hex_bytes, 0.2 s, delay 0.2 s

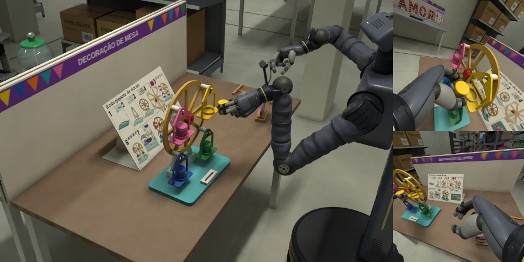R 351 735 1616, -39 73 -56, -87 -10 48, 20, tips 15 29 124, 24 64 126, 6 64 125, -10 40 66, -21 39 59. L 105 753 1340, -74 50 45, 52 0 85, 35, tips 15 -21 124, 24 -71 125, 6 -71 125, -10 -43 56, -22 -42 51. Base. Camera 1049, 0 54 84, 100 0 0

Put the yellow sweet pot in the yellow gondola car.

800800800800800800CB780080080080080080080080080080080080080080080085F80689D8007D97FCC9D800800800800800800800800800800800800800800800800800800
